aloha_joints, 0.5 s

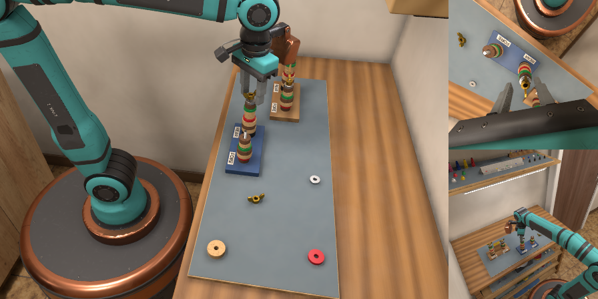R joints -5 -17 115 0 82 -40, 479 36 163, 0 0 -100, -71 71 0, 44. Camera 496 -712 712, -8 70 -71, 99 12 0
[-0.086, -0.298, 2.014, 0.002, 1.423, -0.701, 0.40]

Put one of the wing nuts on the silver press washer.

[-0.049, -0.234, 1.960, 0.002, 1.415, -0.764, 0.40]
